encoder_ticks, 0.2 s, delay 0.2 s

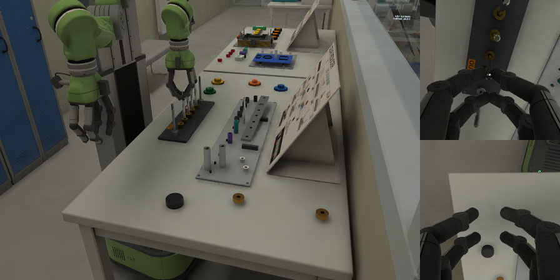R joints 59 -33 88 51 129 135 -31, 274 -516 166, 0 0 -100, -20 98 0, 26, tips 18 -21 147, 18 21 147, -18 21 147, -18 -21 147. L joints -59 -18 57 71 124 143 25, 278 -131 125, 0 -1 -100, 93 37 0, 3, tips 18 8 147, 18 -11 146, -18 -6 146, -18 5 146. Torso joints 835. Base. Camera 848 -1028 544, -41 77 -49, 89 45 -3
2715,1675,3053,2630,3518,3590,1700,26,18,-21,147,18,21,147,-18,21,147,-18,-21,147,1379,1844,2696,2861,3463,3671,2329,3,18,8,147,18,-11,146,-18,-6,146,-18,5,146,835,0,0,2048

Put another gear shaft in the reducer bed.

2715,1675,3053,2630,3518,3590,1700,26,18,-21,147,18,21,147,-18,21,147,-18,-21,147,1380,1854,2659,2870,3490,3635,2354,0,18,-2,142,18,3,141,-18,5,140,-18,-6,140,835,0,0,2048
